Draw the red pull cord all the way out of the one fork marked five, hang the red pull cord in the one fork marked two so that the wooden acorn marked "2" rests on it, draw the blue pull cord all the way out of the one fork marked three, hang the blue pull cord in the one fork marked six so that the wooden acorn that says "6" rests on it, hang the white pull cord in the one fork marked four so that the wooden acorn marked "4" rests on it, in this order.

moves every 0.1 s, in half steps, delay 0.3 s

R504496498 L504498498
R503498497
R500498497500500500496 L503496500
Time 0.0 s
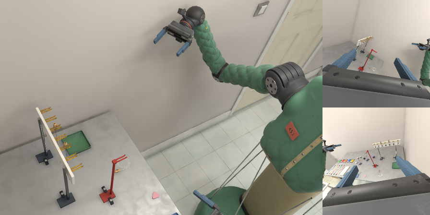C550 R543731517443528422421508561110e643818583 L557743350426511566563478574110e687819281

R495504491 L503496500
R485514483500500500492
R473526470498500499500
R461536459497502497490
R450542450497502497500
R443546444498502496491
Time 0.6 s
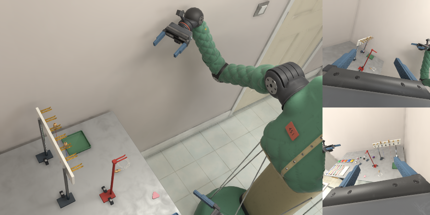C550 R541733515443528422421508561098e642819583 L557743350426511566563478574110e687819281

R438544440498502496500
R435540437497502497490
R432536435497502497500
R432534435498502496490
R430528436498502496500
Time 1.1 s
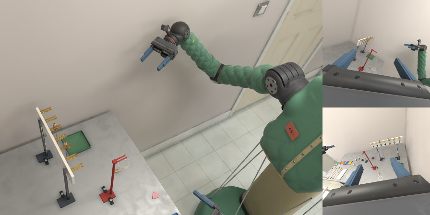C550 R526745501443528422422512561079e638820580 L557743350426511566563478574110e687819281

R430524436497502497491
R429520435497502497500
R427516434498502496490e422492463
R425512434502504494500
R425512437509508489493
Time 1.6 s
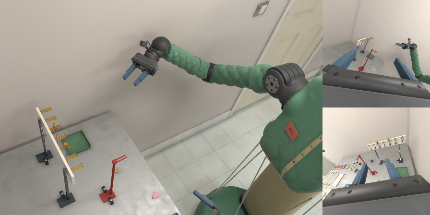C550 R507755483444528422423516562050e623817577 L557743350426511566563478574110e687819281

R430510444517510485500
R433508449522514482497e398450464
R436506451526516480500e397450453
R438504453528516481500e397450446
R440502457528516481500e404452438
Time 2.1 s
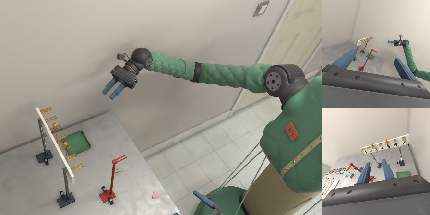C550 R486760466443537427428519566033e601810569 L556743350426511566563478574110e687819281

R440502460528516481500e407456428
R440500460528514481500
R441502458526514480500
R441500458525516482500
R443502462524514486500
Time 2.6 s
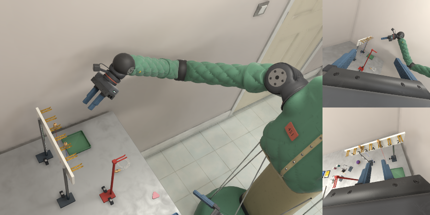C550 R468762453443563448441512580030e575797555 L556743350426511566563478574110e687819281

R449502467519512489500
R463504476511508493500
R478502482505504497500
R491498492504502498500
R497498497
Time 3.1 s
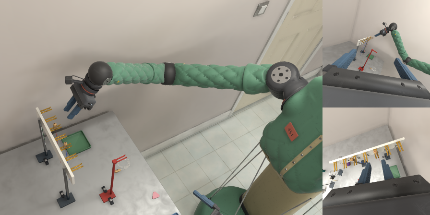C550 R451765442449581471453502588030e557785535 L556743350426511566563478574110e687819280

R501496498
hold
hold
hold
hold
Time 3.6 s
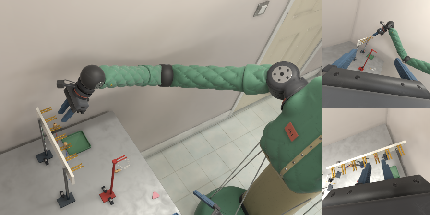C550 R448765440450583474455500589030e554783530 L557743350426511566563478574110e687819280

hold
R506494499
R507492501
hold
R503494500
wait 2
R501498498
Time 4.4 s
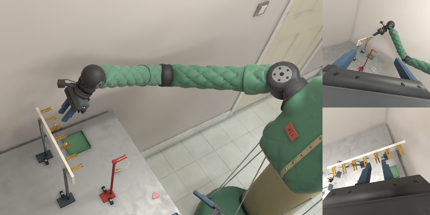C550 R448765440450583474455500589030e554783530 L557743350426511566563478574110e687819280

R500502497
R492514494
R483524489e495514471
R477532487500498500500
R477534487
R482530491
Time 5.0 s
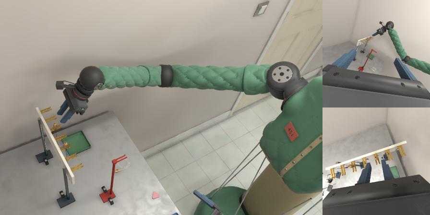C550 R446768439450583474455500589030e554783530 L557743350426511566563478574110e687819280

R489524491
R494512495
R498504496
hold
hold
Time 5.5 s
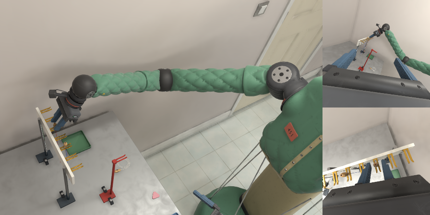C550 R441776436450583474454500589030e554786526 L557743350426511566563478574110e687819280

R503496500502500501470
hold
hold
hold
hold
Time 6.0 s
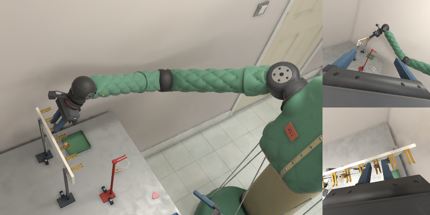C550 R440777436450583474454500589017e554786525 L557743350426511566563478574110e687819280

hold
hold
R503494500
R504490501
R507486503
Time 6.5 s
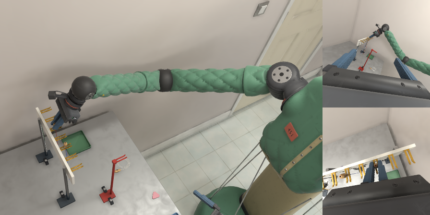C550 R440777436450583474454499589011e554786525 L557743350426511566563478574110e687819280

R515482507
R532486515
R545492524
R556494522
R561494510e517520517
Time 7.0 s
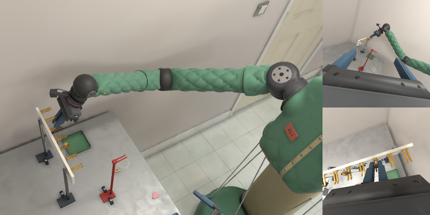C550 R442775437450583474454499589011e554786526 L557743350426511566563478574110e687819280

R559496484
R553496453
R554498430
R553496422 L503498497
R555496419
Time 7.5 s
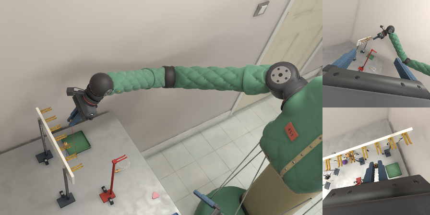C550 R457774438450582474454500589011e559790534 L557743350426511566563478574110e687819280

R549496424e491518441
R537496432
R519498444
R499498463 L502498501
R485498480
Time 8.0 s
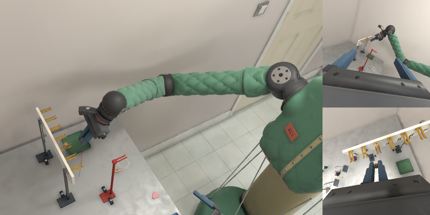C550 R470774418450583474454499589011e557793524 L557743350426511566563478574110e687819280

R488498490
R494498495
hold
hold
hold
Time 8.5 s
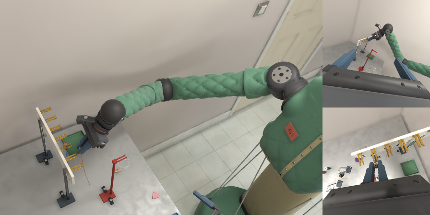C550 R468775410450583474454499589011e555793516 L556743350426511566563478574110e687819281

hold
hold
hold
hold
hold
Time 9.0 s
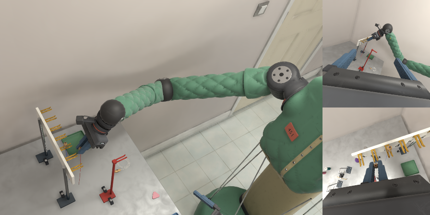C550 R468774410450583474454499589011e555793516 L557743350426511566563478574110e687819280

hold
hold
hold
hold
hold
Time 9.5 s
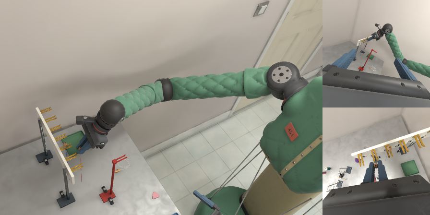C550 R468774410450583474454499589011e555793516 L557743350426511566563478574110e687819280

hold
hold
hold
hold
hold
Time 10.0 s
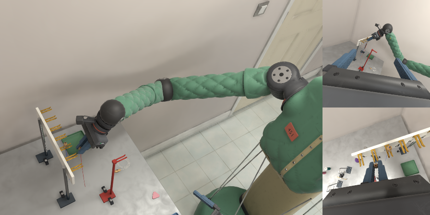C550 R468775410450583474454499589011e555793516 L557743350426511566563478574110e687819280

hold
hold
hold
hold
hold
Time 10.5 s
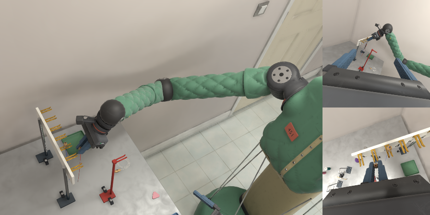C550 R468775410450583474454499589011e555793516 L557743350426511566563478574110e687819280

hold
hold
hold
hold
R500498500
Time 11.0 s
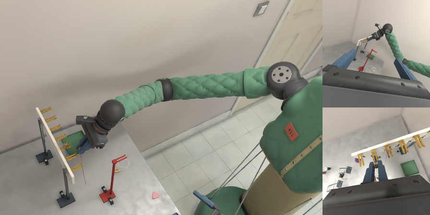C550 R468775410450583474454499589011e555793516 L557743350426511566563478574110e687819280

R497498497
R488496493
R480496487
R474498482
R474500482
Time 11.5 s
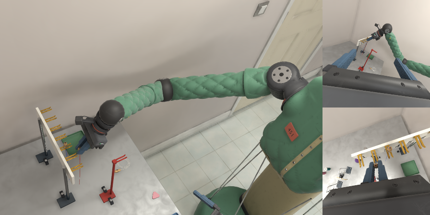C550 R467775410450583474454499589011e555793515 L557743350426511566563478574110e687819281

R479504488
R489506494 L504496501
R497506497
R500502500499500502519
hold
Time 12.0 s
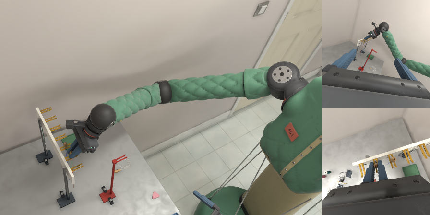C550 R460776406450583475454499589011e552791510 L556743350426511566563478574110e687819281

hold
R503498500
hold
hold
hold
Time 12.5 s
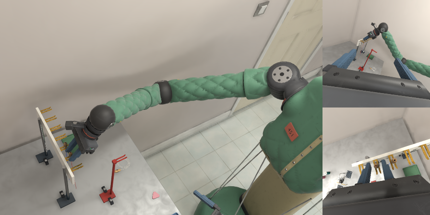C550 R460777405450582474454500589030e553791510 L557743350426511566563478574110e687819280

hold
hold
R506494502
R507490503
R512480507
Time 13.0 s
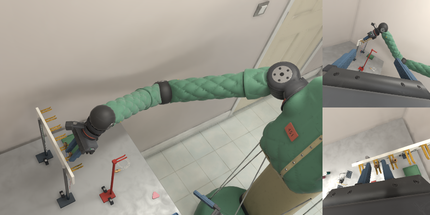C550 R460777405450582474454500589030e553791510 L557743350426511566563478574110e687819280

R517468511
R520460516e495494496
R518458525
R504468537500500497500
R486482543
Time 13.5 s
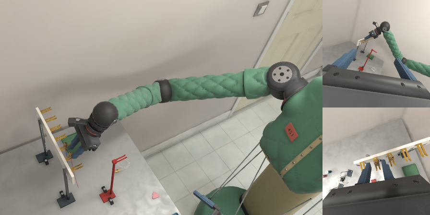C550 R463772407449582474454500589030e552790511 L557743350426511566563478574110e687819280

R479494542500502497500 L502498501
R481498533
R488498521
R497496510
hold
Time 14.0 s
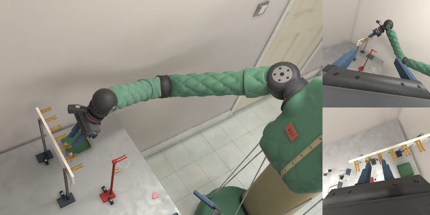C550 R461768416451583474454501589030e552788516 L557743350426511566563478574110e687819280

hold
hold
hold
hold
R501498498
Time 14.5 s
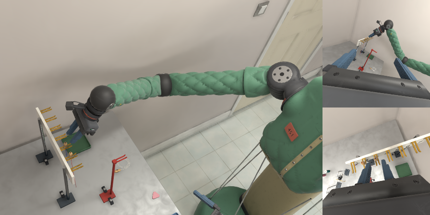C550 R459768419451583474455501589030e552787518 L557743350426511566563478574110e687819280

hold
hold
hold
hold
hold
